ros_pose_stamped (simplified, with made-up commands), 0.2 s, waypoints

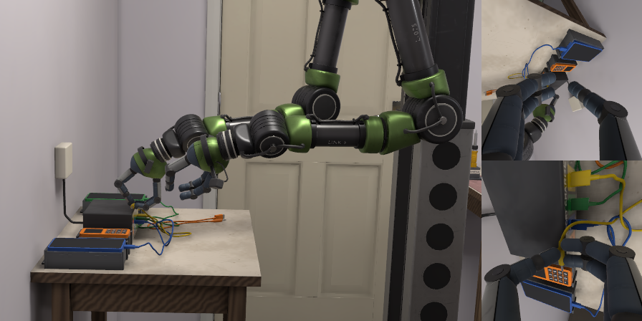R 591 -82 905, 34 0 -94, -94 -4 -34, 1, tips 0 -10 129, 12 8 131, -12 9 130. L 467 181 1012, 57 -44 -70, 81 45 37, 17, tips 0 17 146, 12 -16 147, -12 -17 147. Base. Camera 393 1727 1347, -4 -98 -17, -100 3 3
right_pose: {position: {x: 0.5912, y: -0.0817, z: 0.9045}, orientation: {x: -0.710, y: 0.682, z: -0.126, w: 0.120}}
right_gripper: {position: 0.0012}
right_thumb: {thumb_x: 0.0000, thumb_y: -0.0101, thumb_z: 0.1288}
right_index: {index_x: 0.0115, index_y: 0.0077, index_z: 0.1307}
right_middle: {middle_x: -0.0115, middle_y: 0.0086, middle_z: 0.1304}
left_pose: {position: {x: 0.4674, y: 0.1813, z: 1.0118}, orientation: {x: 0.523, y: 0.758, z: -0.022, w: 0.389}}
left_gripper: {position: 0.0169}
left_thumb: {thumb_x: 0.0000, thumb_y: 0.0175, thumb_z: 0.1455}
left_index: {index_x: 0.0115, index_y: -0.0165, index_z: 0.1466}
left_middle: {middle_x: -0.0115, middle_y: -0.0166, middle_z: 0.1466}
base: {forward: 0.0000, left: 0.0000, turn_left: 0.000}

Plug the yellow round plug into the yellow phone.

right_pose: {position: {x: 0.5911, y: -0.0819, z: 0.9024}, orientation: {x: -0.710, y: 0.682, z: -0.127, w: 0.120}}
right_gripper: {position: 0.0000}
right_thumb: {thumb_x: 0.0000, thumb_y: -0.0078, thumb_z: 0.1276}
right_index: {index_x: 0.0115, index_y: 0.0053, index_z: 0.1295}
right_middle: {middle_x: -0.0115, middle_y: 0.0057, middle_z: 0.1289}
left_pose: {position: {x: 0.4672, y: 0.1815, z: 1.0120}, orientation: {x: 0.523, y: 0.758, z: -0.022, w: 0.389}}
left_gripper: {position: 0.0166}
left_thumb: {thumb_x: 0.0000, thumb_y: 0.0176, thumb_z: 0.1455}
left_index: {index_x: 0.0115, index_y: -0.0166, index_z: 0.1465}
left_middle: {middle_x: -0.0115, middle_y: -0.0167, middle_z: 0.1465}
base: {forward: 0.0002, left: 0.0000, turn_left: 0.000}
